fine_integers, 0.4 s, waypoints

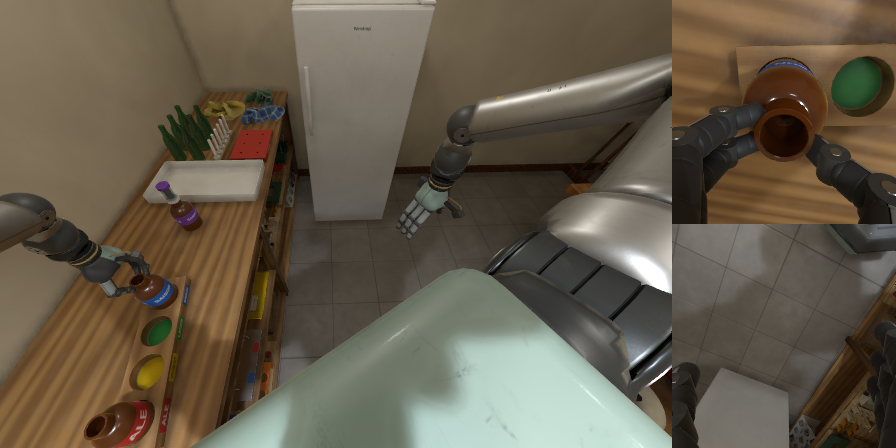R 361 -503 1097, 0 -1 -100, 0 100 -1, 126, tips 0 -75 145, 23 74 147, 0 74 147, -23 74 147. L 656 310 1030, 1 -3 -100, -91 41 -2, 29, tips 0 23 144, 23 -23 146, 0 -23 146, -23 -78 145. Base. Camera 120 -40 1654, 52 -32 -79, -52 -85 0
36082,-50255,109724,-9,-31401,168,12610,0,-7531,14509,2303,7365,14673,0,7364,14673,-2303,7364,14674,65621,30970,103016,17006,-26298,433,2894,0,2337,14382,2303,-2340,14631,0,-2326,14587,-2303,-7766,14487,0,0,0

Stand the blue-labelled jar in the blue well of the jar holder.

36095,-50272,109716,-1,-31404,-22,12610,0,-7528,14510,2303,7360,14675,0,7360,14675,-2303,7360,14675,65631,30936,101634,17011,-26298,448,1419,0,-1670,12078,2303,1359,12834,0,1352,12703,-2303,-7774,14480,-40,23,2
